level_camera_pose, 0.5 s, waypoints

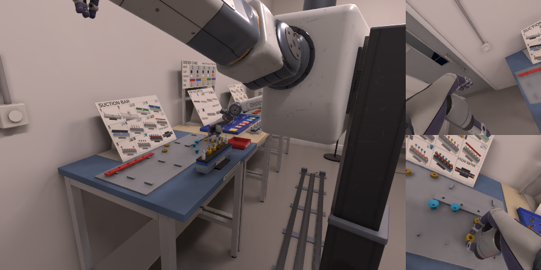R 62 381 1208, -15 97 -19, -79 0 61, 4, tips 16 34 124, 16 61 126, 6 44 66, -10 40 59, -21 40 53. L -185 -120 509, 0 100 0, 98 0 -20, 96, tips 15 12 123, 21 -106 124, 4 -106 125, -13 -107 122, -28 -104 102. Base. Camera 1257, 0 28 96, 100 -1 0
R516595552485597481421500561004t500500500i500500500m500500500r500500500l500500500 L454470377500600500598500480096t500500500i500500500m500500500r500500500l500500500 B500500500

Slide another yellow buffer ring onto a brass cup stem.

R516582534487597479416500554000t501510498i501490497m500501496r500501498l500501498
